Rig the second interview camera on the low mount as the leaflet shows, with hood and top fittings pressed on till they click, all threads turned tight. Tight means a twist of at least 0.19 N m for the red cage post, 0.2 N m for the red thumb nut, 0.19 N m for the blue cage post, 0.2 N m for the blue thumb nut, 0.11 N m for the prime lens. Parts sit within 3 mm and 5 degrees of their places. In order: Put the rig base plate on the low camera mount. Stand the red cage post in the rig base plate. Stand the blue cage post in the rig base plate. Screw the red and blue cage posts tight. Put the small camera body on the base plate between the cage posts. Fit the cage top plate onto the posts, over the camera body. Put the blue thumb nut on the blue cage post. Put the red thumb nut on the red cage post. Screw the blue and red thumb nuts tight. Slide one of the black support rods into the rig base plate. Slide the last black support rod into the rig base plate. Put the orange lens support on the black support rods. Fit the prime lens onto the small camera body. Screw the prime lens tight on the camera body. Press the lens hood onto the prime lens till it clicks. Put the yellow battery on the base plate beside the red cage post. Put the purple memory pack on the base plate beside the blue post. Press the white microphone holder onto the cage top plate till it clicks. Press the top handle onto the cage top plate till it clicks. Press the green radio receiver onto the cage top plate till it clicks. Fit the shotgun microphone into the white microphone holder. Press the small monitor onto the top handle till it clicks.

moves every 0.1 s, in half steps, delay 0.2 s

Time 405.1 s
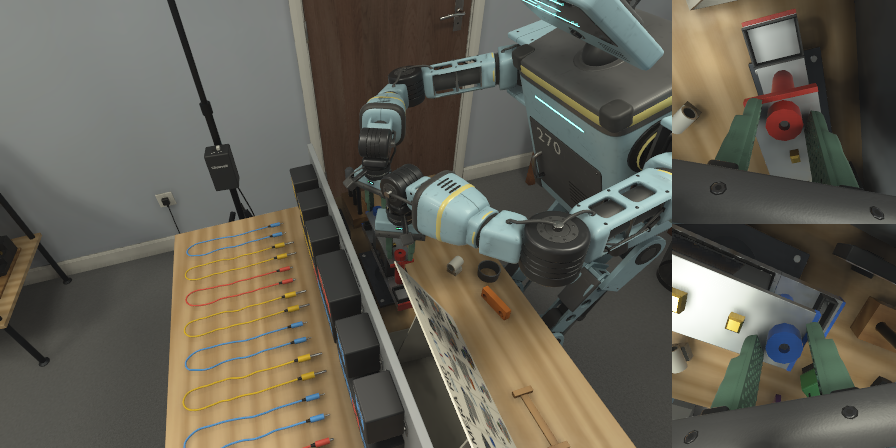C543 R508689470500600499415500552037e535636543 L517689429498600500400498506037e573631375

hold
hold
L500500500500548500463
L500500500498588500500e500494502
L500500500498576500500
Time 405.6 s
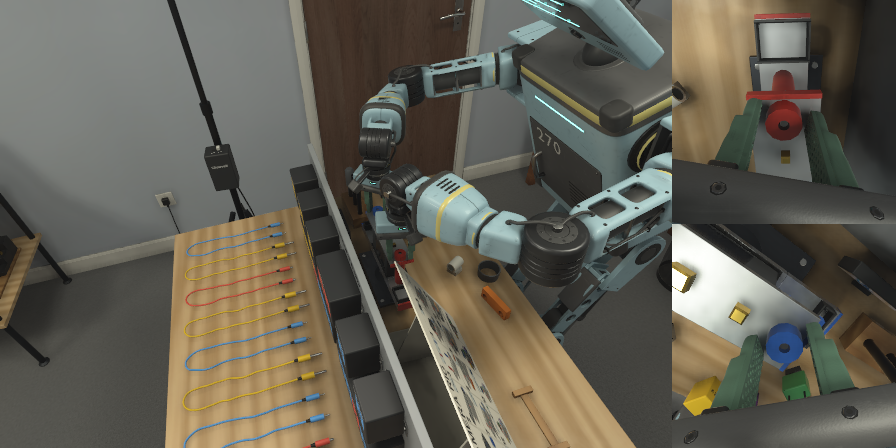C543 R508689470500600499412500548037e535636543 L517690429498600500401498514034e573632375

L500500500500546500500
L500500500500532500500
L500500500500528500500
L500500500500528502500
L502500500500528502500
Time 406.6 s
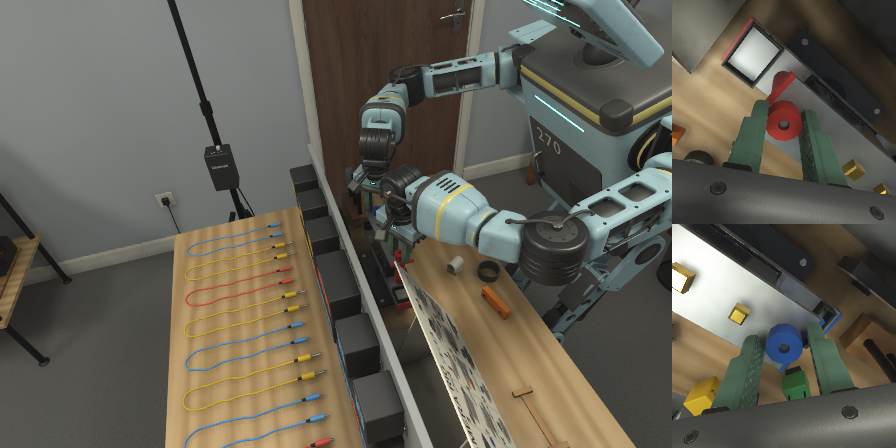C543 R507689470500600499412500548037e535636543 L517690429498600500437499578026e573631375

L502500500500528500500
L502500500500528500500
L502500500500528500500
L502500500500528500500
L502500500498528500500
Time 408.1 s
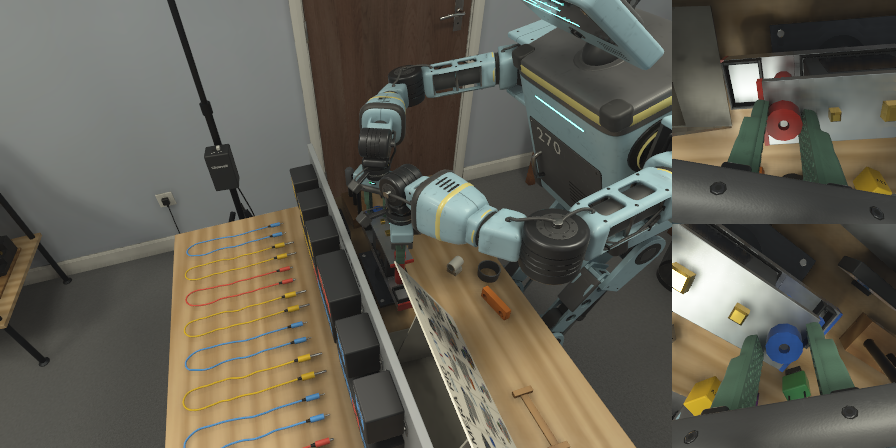C543 R508689470500600499412500548037e535636543 L517690430498600500508500600026e573630376

hold
hold
hold
L500500500500510500500
L500500500500522500500
L500500500500520500500
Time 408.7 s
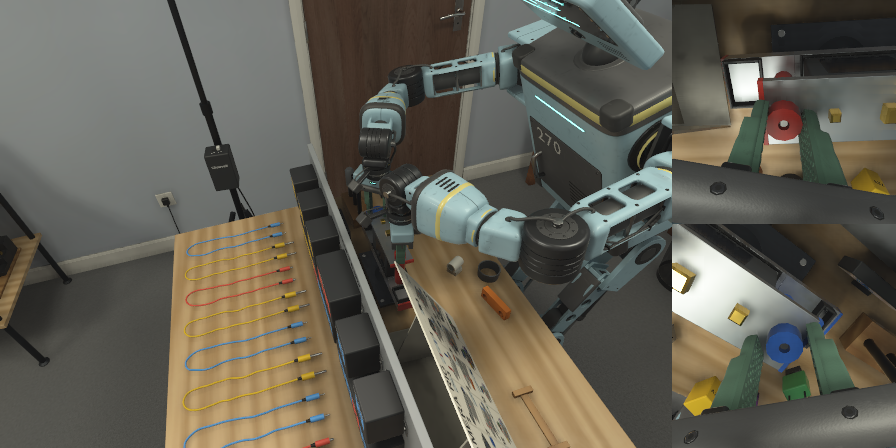C543 R508689470500600499412500548037e535636543 L517690430498600500506500600026e573630376

hold
hold
R500500500500548500463
R500500500500596500500
R500500500500614500500
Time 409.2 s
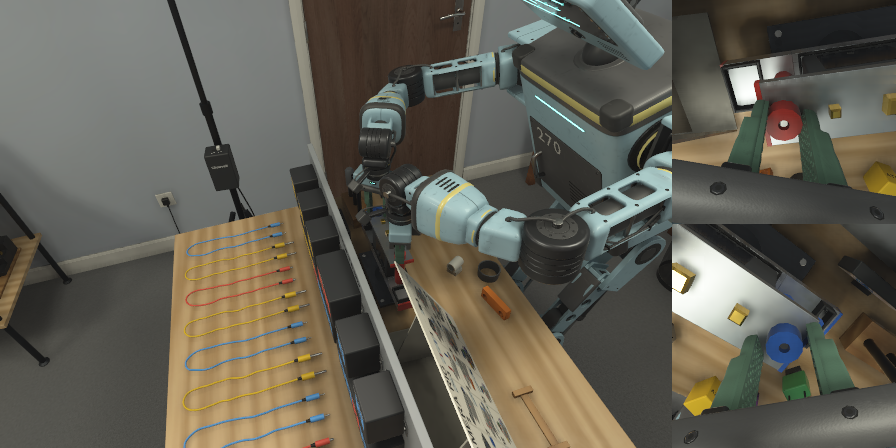C543 R508689470500600499420500560027e535636543 L517690430498600500513500599026e573630376

R500500500500610500500
R500500500500580500500
R500500500500548500500
R500500500500532500500
R500500500500528500500
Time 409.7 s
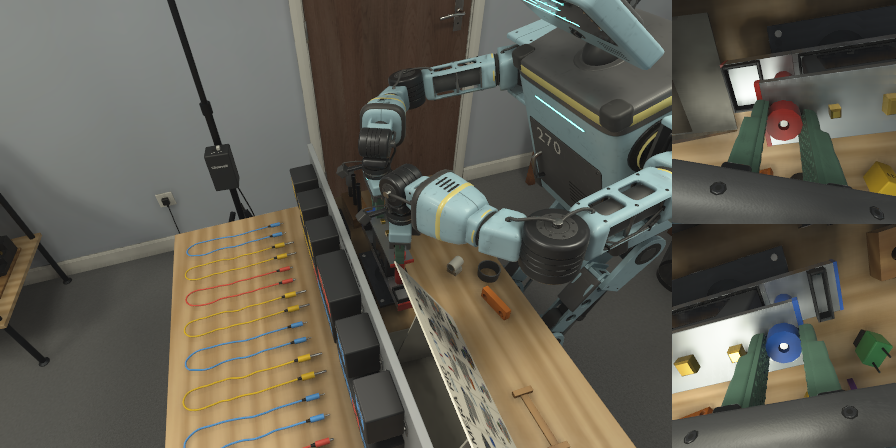C543 R508689470500600500489500599026e535639543 L517690430498600500514500599026e573630376

R500500500500528500500
R500500500500528500500
R500500500500528500500
R500500500500528500500
R500500500500528500500
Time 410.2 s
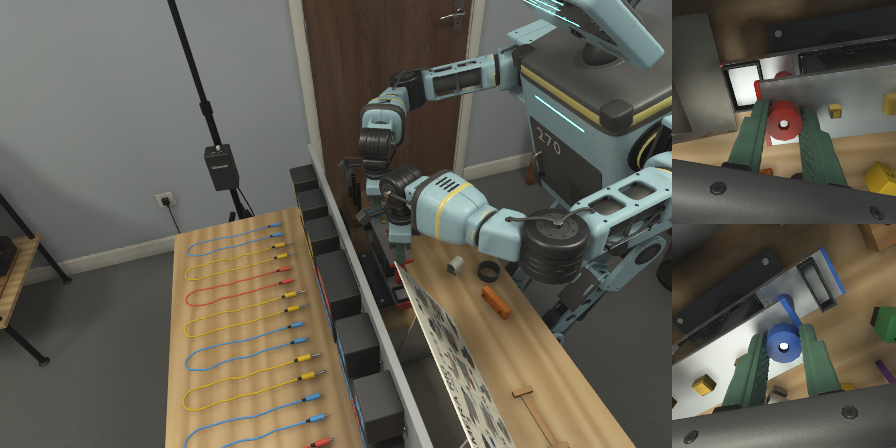C543 R508689470500600500515500599026e535639543 L517690430498600500514500599026e573630376

R500500500500528500500
R500500500500528500500
R500500500500526500500
R500500500500520500500
R500500500500492500500 L500500500500500500500
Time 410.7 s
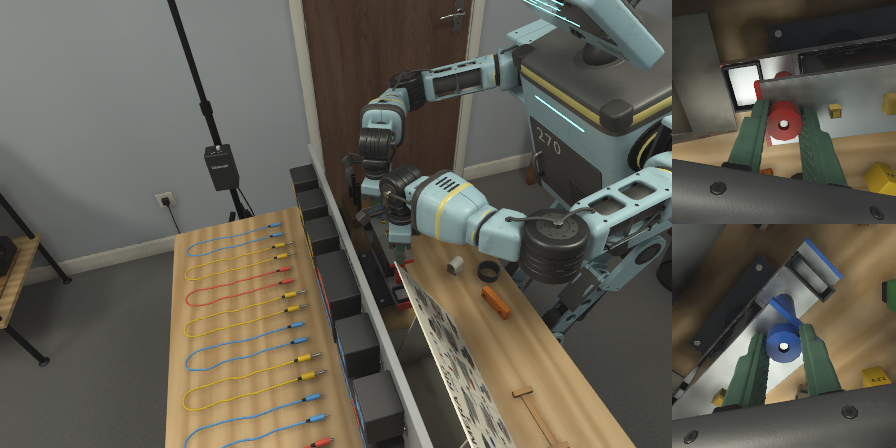C543 R508689470500600500540500592026e535640543 L517690430498600500514500599026e573630376

R500500500500484500500
hold
hold
hold
R500500500500512500500
R500500500500524500500
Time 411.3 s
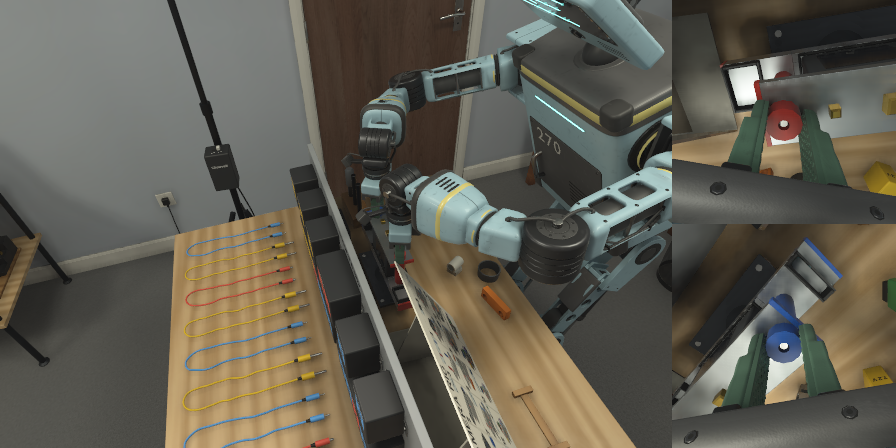C543 R508689470500600500536500593026e535640543 L517690430498600500514500599026e573630376

R500500500500520500500
hold
R500500500500504500500
hold
R500500500500502500510 L500500500500500500510
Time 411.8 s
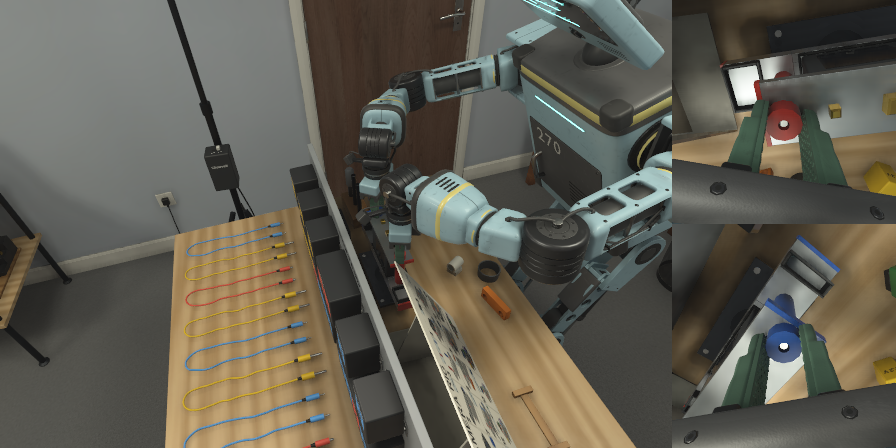C543 R508689470500600500546500589026e535640543 L517690430498600500514500599026e573630376

hold
R500500500500502500500
hold
L500498500
R500492500 L500492500
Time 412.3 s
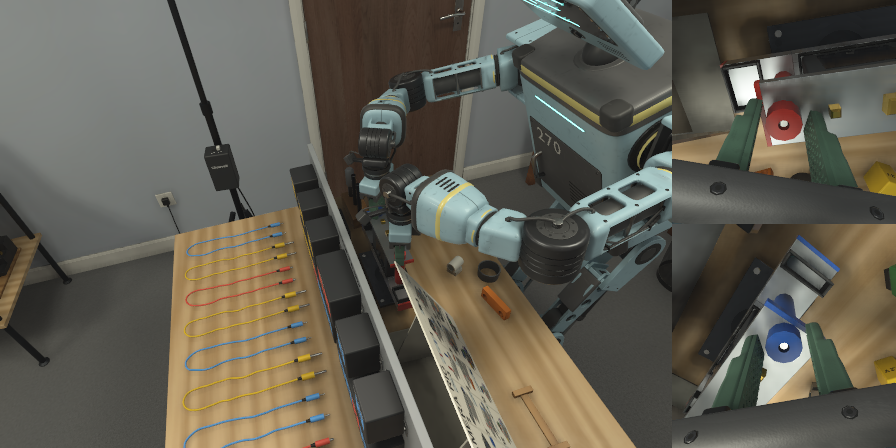C543 R508689470500600500547500588036e535640543 L517690430498600500514500599036e573630376

R500484502500498500500 L502484499500500500540
R500472508504488499500 L512476493500496502540
R500468518508474500500 L528474486499492504540
R502470532513454497500 L551484476499486506540
R507478545520436495500 L571500464496482507534
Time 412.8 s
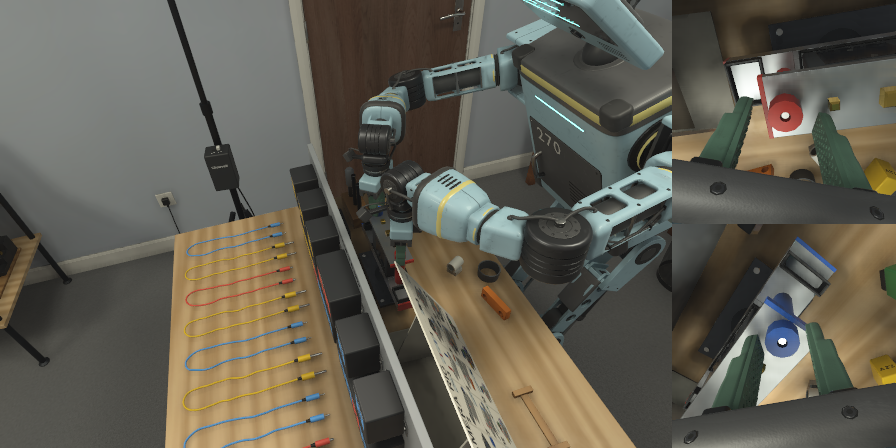C543 R507685472500600502542498591036e535637543 L519686429497600500512501599065e574628372

R510492552523424491500e497460514 L585518457496478507500
R507506555524416485500e497450514 L592532455498476508500
R499522555525414482500e497462503 L594540453498476510500
R490532549526416478500e498486491 L594544453498476510500
R479536542525416473500e497486479 L592548455498476510500
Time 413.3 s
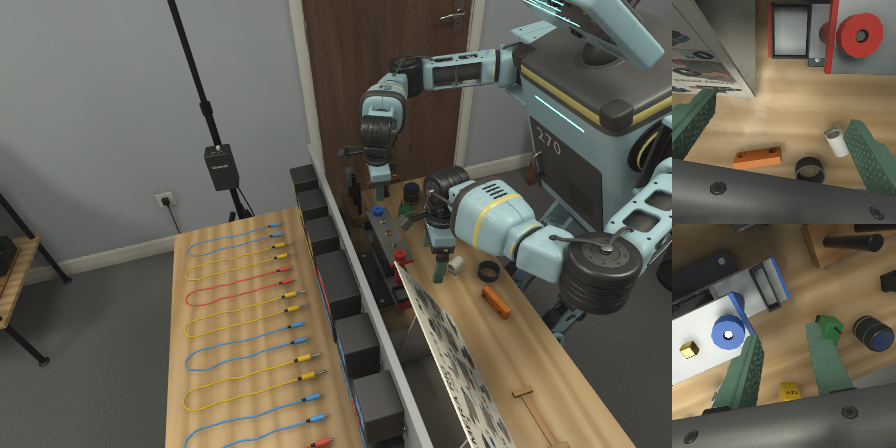C543 R509683485501598521476480595036e534628546 L540689418490599496493503600106e588630354

R472536538526416469500e497486470 L590552454500476510500
R466534537525418465500 L588554454500476510500
R465536534524422461500 L583556455500476510500
R464532530522430462500 L576552459500478510500
R469526525519440466500 L565544465500482508500
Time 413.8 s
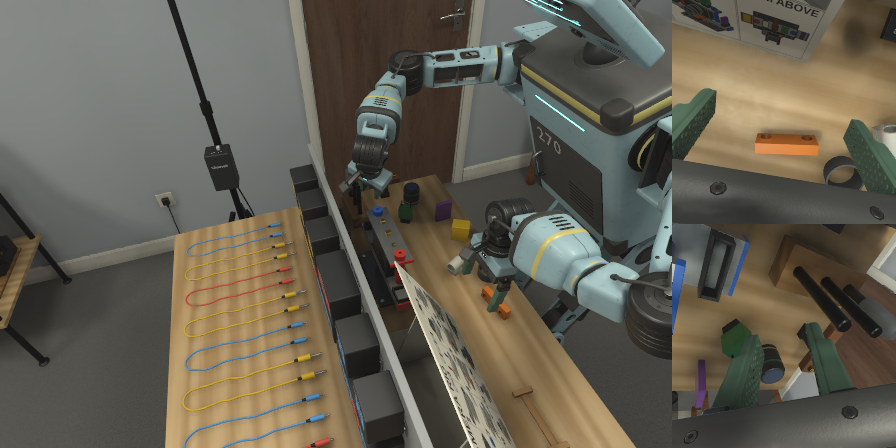C543 R502692496501589545413479544036e533627539 L564703406481598492470502595106e608637340

R477518517515458475500 L546530474500488506500
R485512511508474484500 L529518484499492504500
R493506504504488493500 L514508495
R498502501
hold
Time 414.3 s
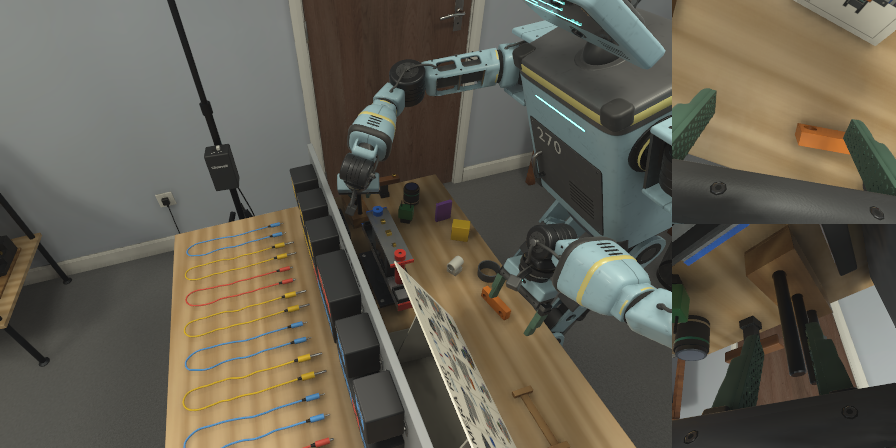C543 R496698501501582557400499503036e534630532 L577712399476596489458500591106e620641336

hold
R500510506
R500522515
R500536525
R499540529500498500500
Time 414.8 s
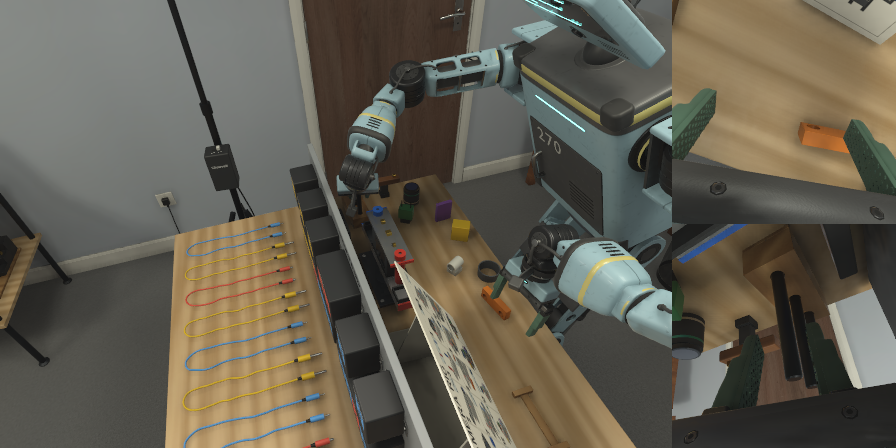C543 R496700502501582557400499503036e534631533 L577712399476596489458500591106e619641336

R500536527
R501528519
R501518513
R500510506500500500464
hold
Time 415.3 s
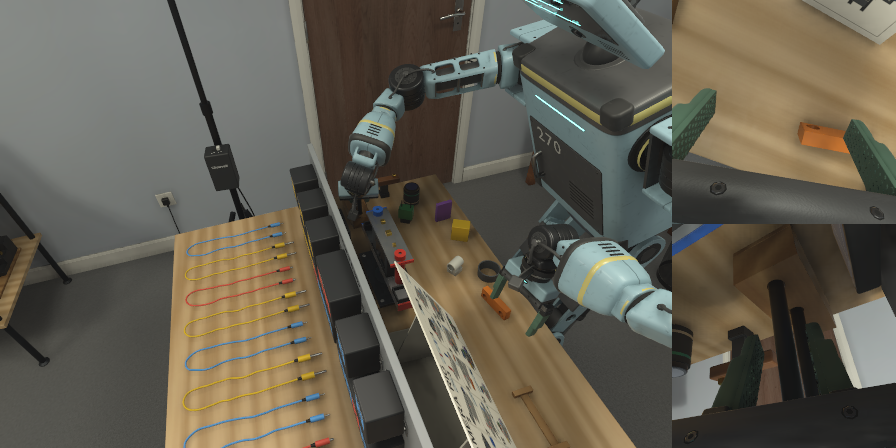C543 R496709508500582557400499502036e534635537 L577712399476596489458500591106e619641336

R500502502
hold
R500498500
R500488500
R500472500
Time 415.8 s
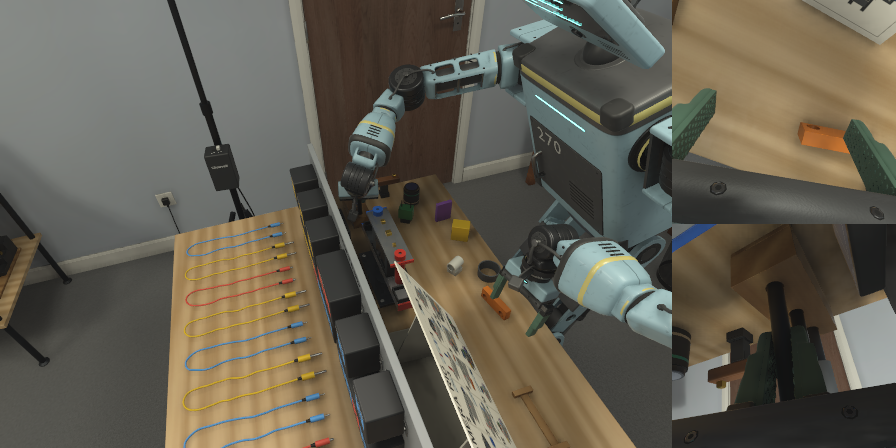C543 R496709509501582557400499502014e534635537 L577712399476596489458500591106e619641336

R500454500
R500444500
R500452500
R500466500
R500482500
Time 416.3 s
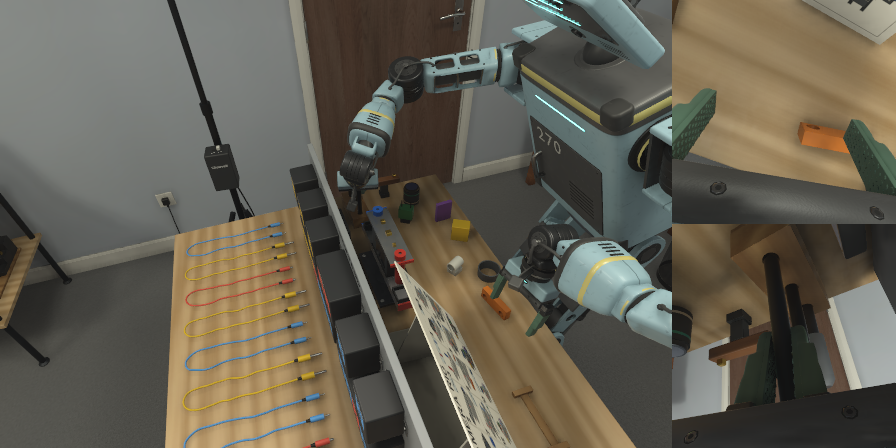C543 R496698509500582557400499502014e534629540 L577712399476596489458500591106e619641336

hold
hold
R500492500e498488500
R500482498e499476498
R507466496499500504500e499464504 L500500498
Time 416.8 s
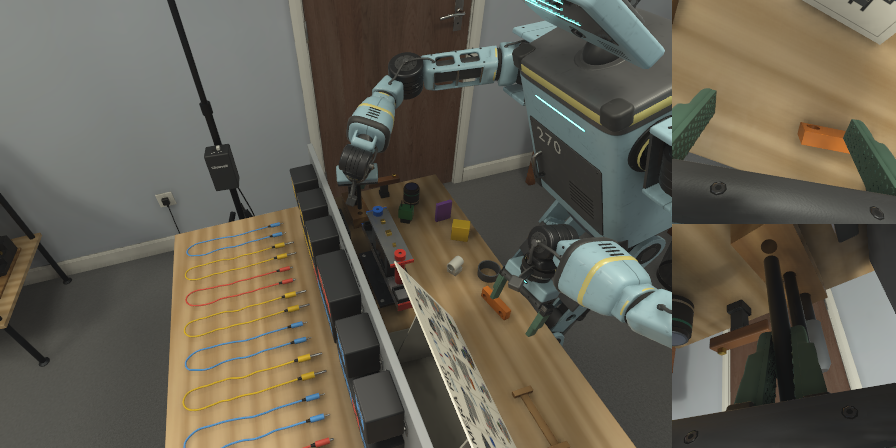C543 R496695509501582557400499502014e533627540 L577712399476596489458500591106e619641336

R516456492498504508500e503460513 Le498492500
R537456483493508519500e505452522
R557460471488514532500e507444522
R579476464483520545500
R593492457476524554500
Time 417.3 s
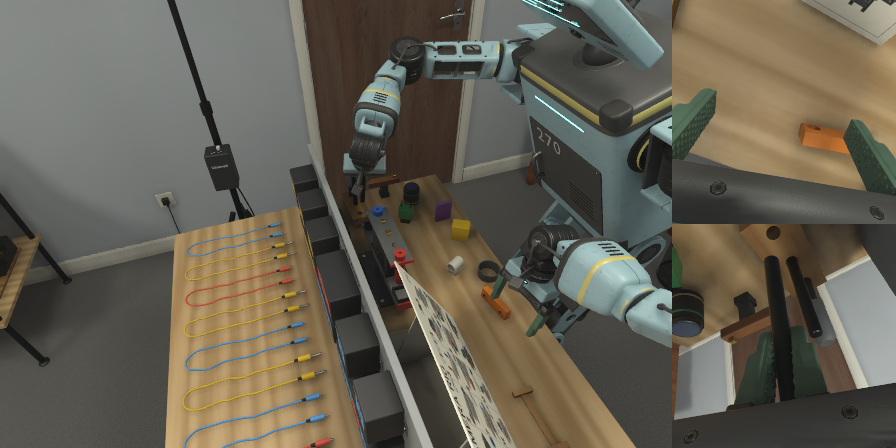C543 R503685505491584553402485508014e534615544 L577712399476596489458500591106e619641336

R596508456469526556500
R594518453466528555500
R591530449462528554500
R587536439456528553500
R581544434452528552500
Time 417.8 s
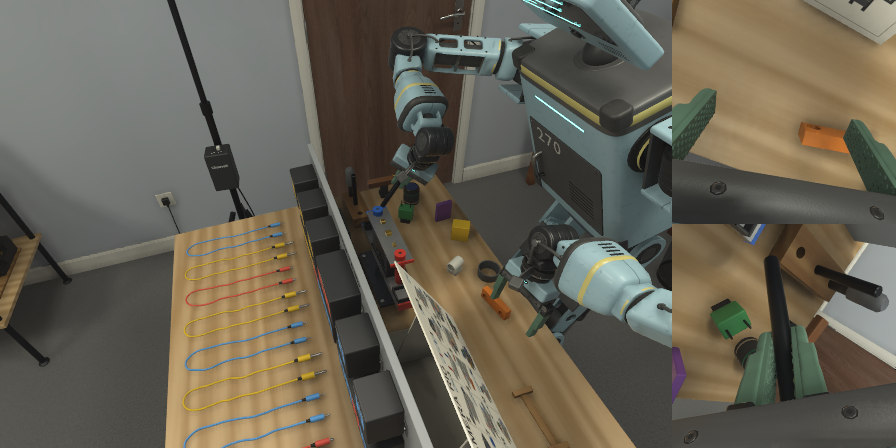C543 R528687493457583535426446540014e534614544 L577712399476596489458500591106e619641336

R572548427449526549500e498568401
R562552419443524546500e510550379
R551556412440520541500e525528360
R535560408442516535500e537520359
R519562408447514530500e544534381
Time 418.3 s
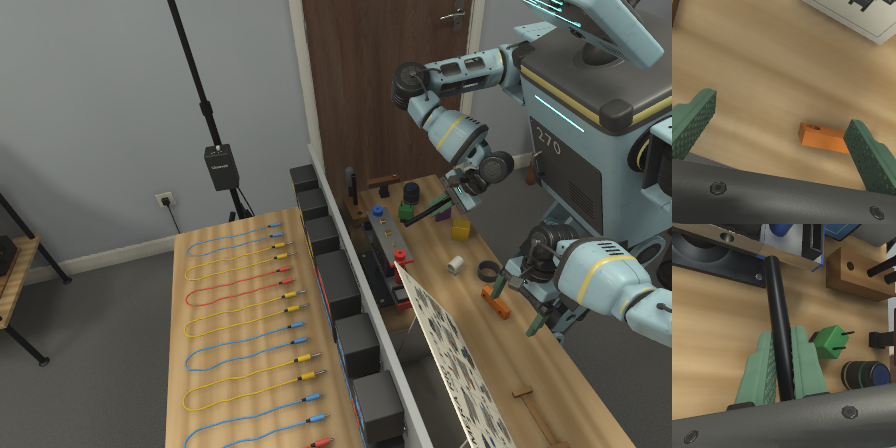C543 R546701472428569509464452580014e536628514 L577712399476596488458500591106e619641336

R502560418460510521500e538546421
R492554432472504512500e530548456
R487542453486502505500e518534478
R486526474
R491514487
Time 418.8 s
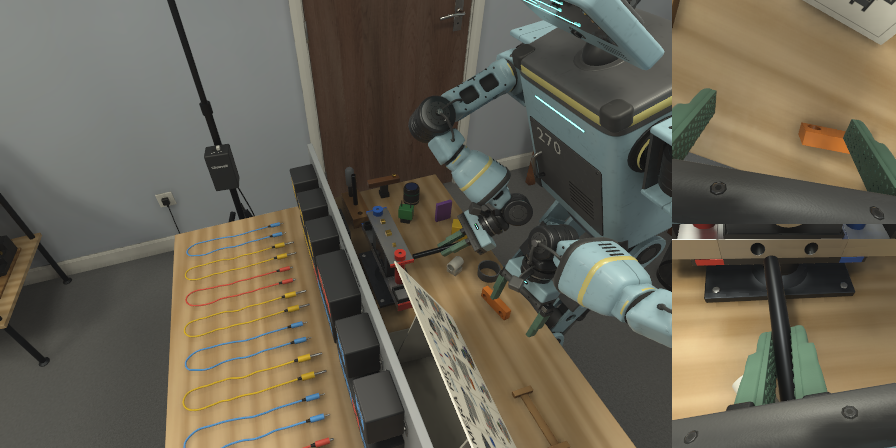C543 R547715452417556495478475594014e545638494 L577712399476596489458500591106e619641336

hold
hold
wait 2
R498500501
R496500501498500500500
R494498500
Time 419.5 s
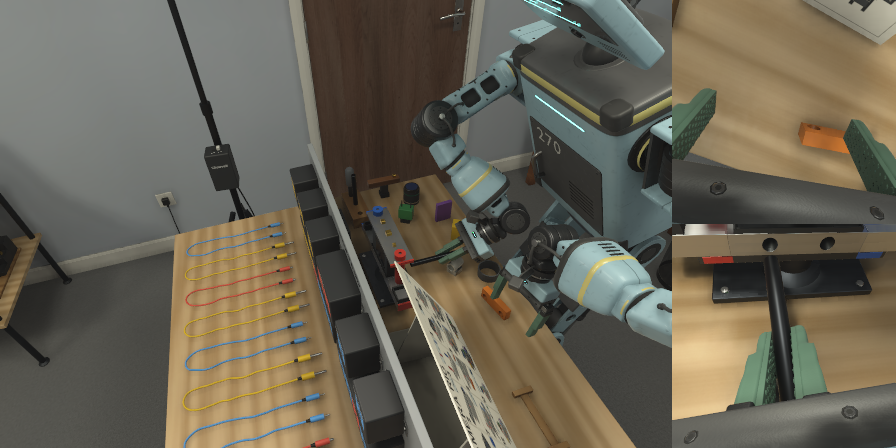C543 R546717450417556495477475594014e545639494 L577712399476596489458500591106e619641336

R490498500
R490500500
R490500498
R488500497
R488500497
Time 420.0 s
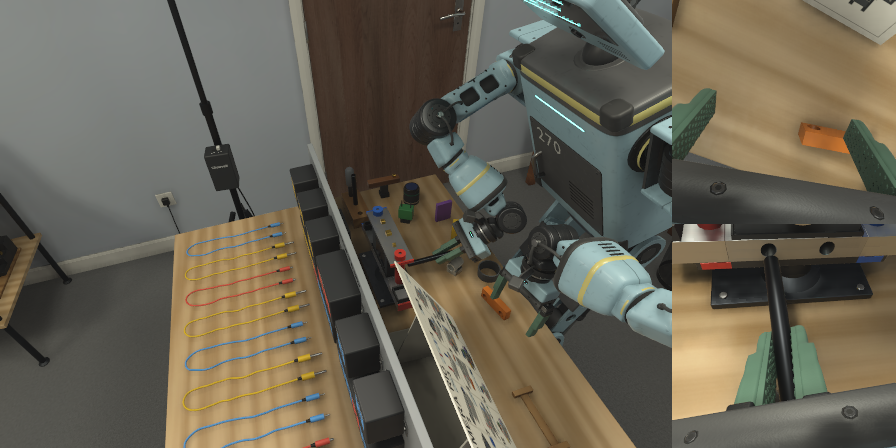C543 R544717450418556495477476594014e545639495 L577712399476596489458500591106e619641336

R490500498
R490500498
R488500497
R488500497
R490498498
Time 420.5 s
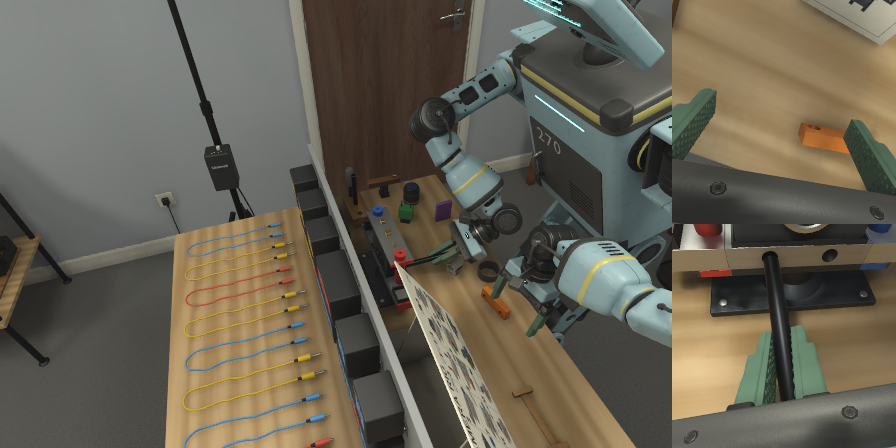C543 R541717449418556495477476594014e544638496 L577712399476596489458500591106e619641336

R488498499
R488500499
R488500497
R490500498
R490500498
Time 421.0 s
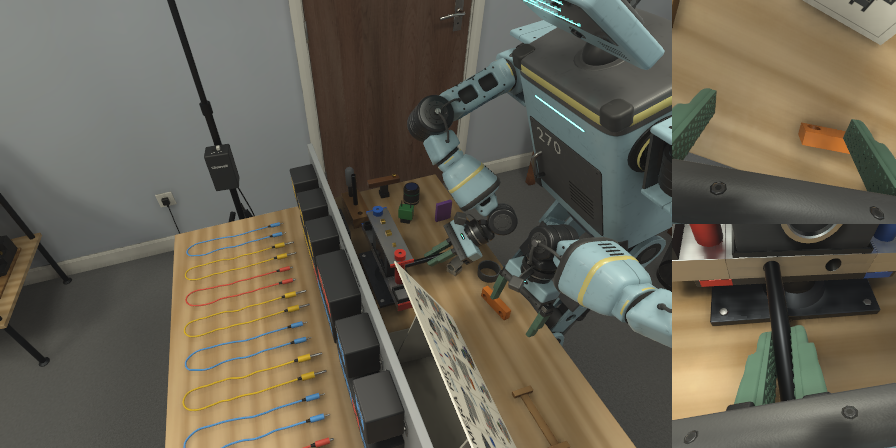C543 R538717449418557494477476594014e543637497 L577712399476596489458500591106e619641336

R488500499
R488500499
R488500499
R490500498
R490498498
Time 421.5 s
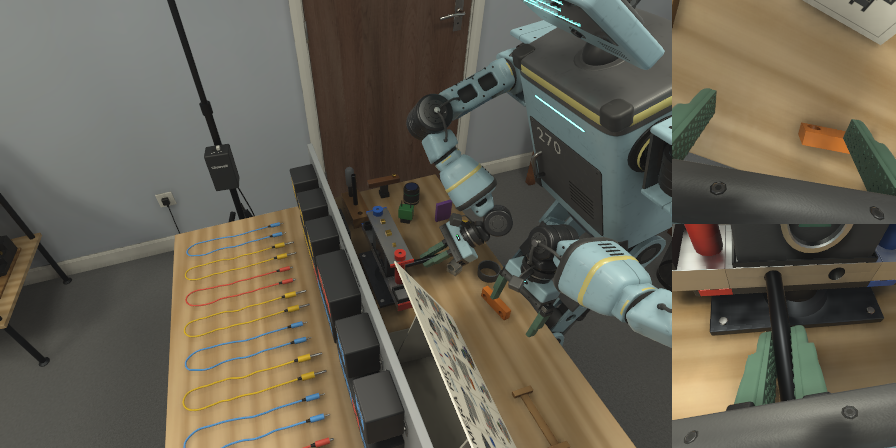C543 R535717448418556494477476594014e543637498 L577712399476596489458500591106e619641336

R488500499
R488500499
R490500500
R490500500
R488500497
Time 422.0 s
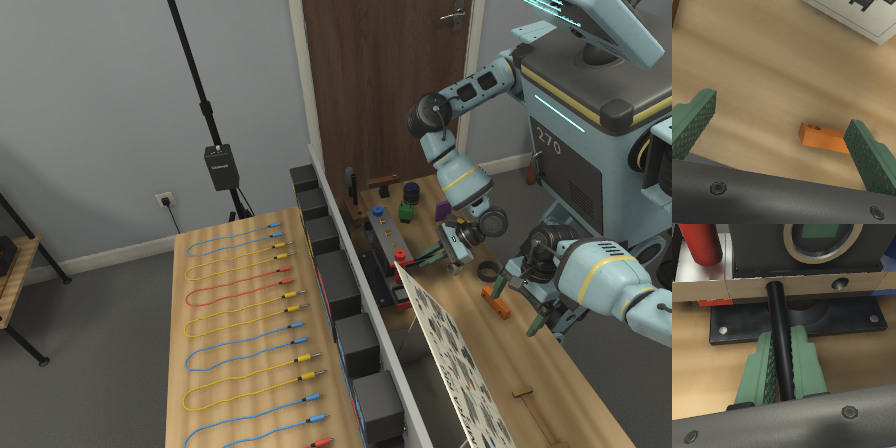C543 R533717447418556494477476594014e542636498 L577712399476596489458500591106e619641336

R488500497
R488498499
R490498500e500492498
R488498499
R490500500
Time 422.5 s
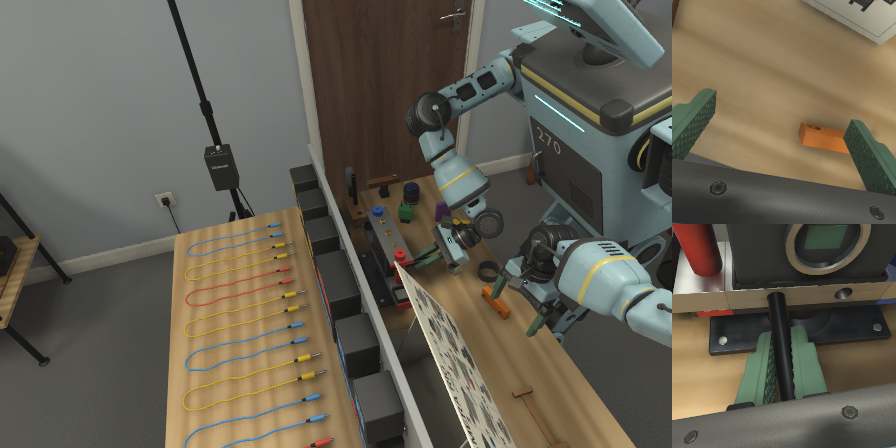C543 R530717447418557494477476594014e542635499 L577712398476596489458500591106e619640336

R490500500
R488500499
R488498499500500502500
R498500500500500500500
hold
R498500500500500502500
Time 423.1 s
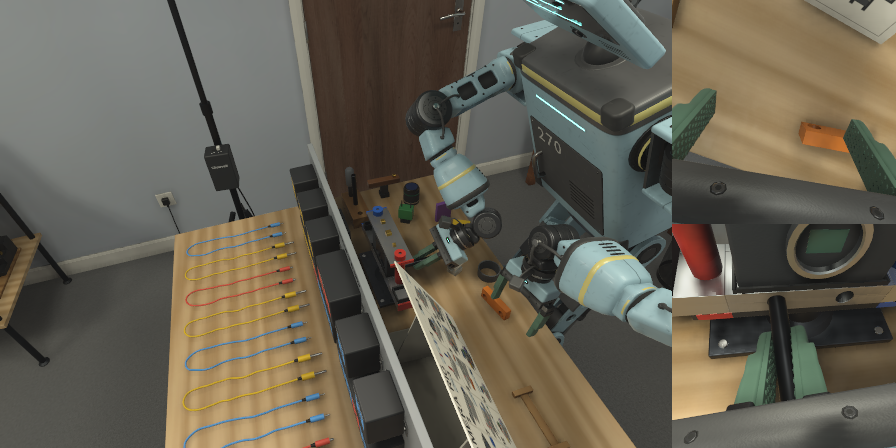C543 R529717446418557494477476594014e542635499 L577712399476596489458500591106e619640336

hold
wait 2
R498498501500500502510
hold
R498500500
R502500499
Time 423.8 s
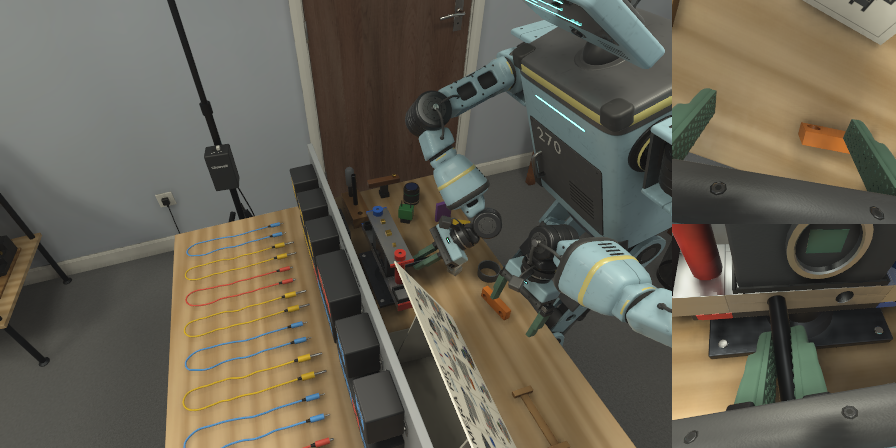C543 R529717446418556494477476594016e542635499 L577712399476596489458500591106e619640336

R508496500
R516490502
R529480501
R541472502
R546464507504500499500
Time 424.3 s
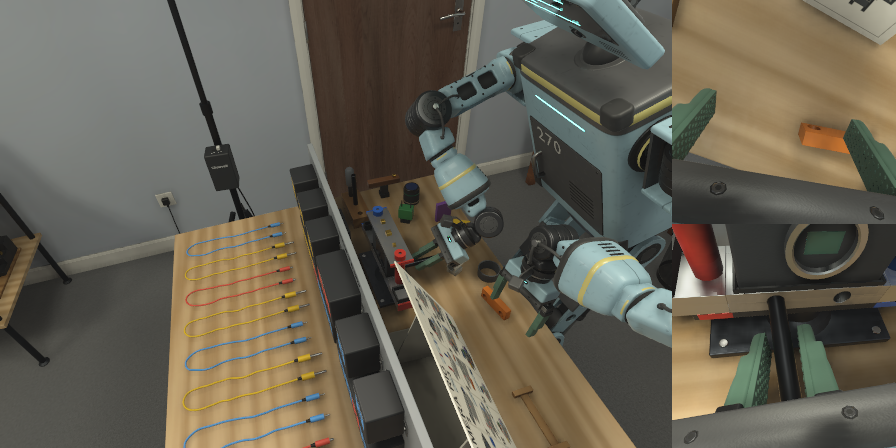C543 R531715447417556494477476594024e542634498 L577712399476596489458500591106e619640336

R544462515509500496510
R521464530521498491500
R494470550535494484500e485448527
R465474574551490476500e477432550
R445478589562488468500e475428566
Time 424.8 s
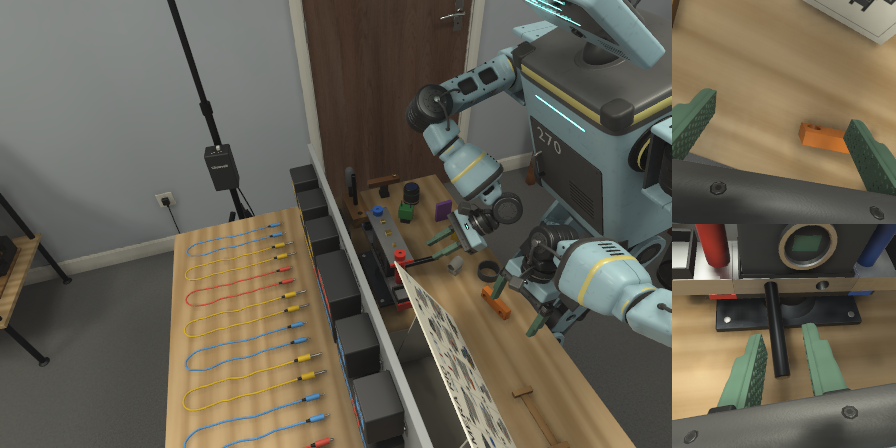C543 R540706452420561499474467591034e541626500 L577712398476596489458500591106e619640336

R435480595564486460500e479432577
R433478595563482456500e485438577
R430476592560480451500e492446574
R428478589555478446500
R428476581549478444500
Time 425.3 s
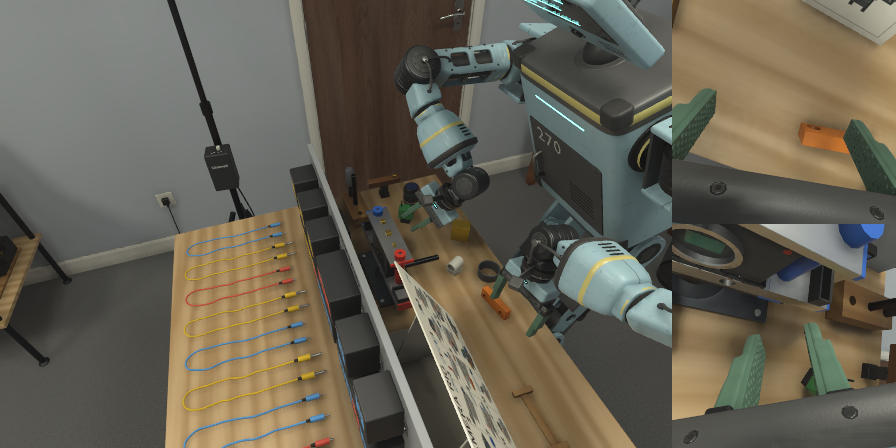C543 R525700476442576528446438556034e536609519 L577712399476596489458500591106e619640336

R431480578545478443500
R430478573539478444500
R428482573535478441500e492530531
R433486572531478442500e491542520
R440488567524480444500
